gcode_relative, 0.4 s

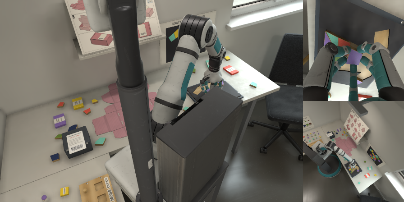R 192 -539 847, 1 1 -100, 57 -82 0, 34, tips 0 -23 147, 24 -7 147, 14 20 147, -16 23 147, -23 -7 146. Base. Camera -299 351 1688, 55 -48 -68, -69 -72 -6

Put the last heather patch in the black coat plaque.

G91 G1 X-30.5 Y-56.7 Z-3.3 A0.0 B0.0 C0.7 S19.5
